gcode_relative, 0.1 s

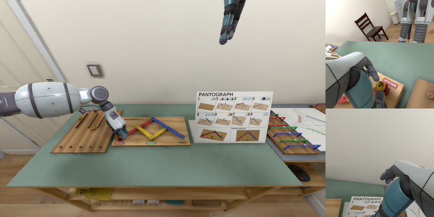R 689 -13 528, 0 0 -100, 99 -11 0, 119, tips 21 -14 152, 30 130 154, 6 130 155. L 488 398 46, -2 1 -100, 23 97 1, 15, tips 24 -33 133, 26 -83 135, 9 -54 90. Base. Camera 210 30 569, 72 27 -63, 35 -94 0

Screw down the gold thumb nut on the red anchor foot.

T2 G91 G1 X-0.3 Y0.6 Z-0.8 A-0.2 B0.2 C10.0 S14.9
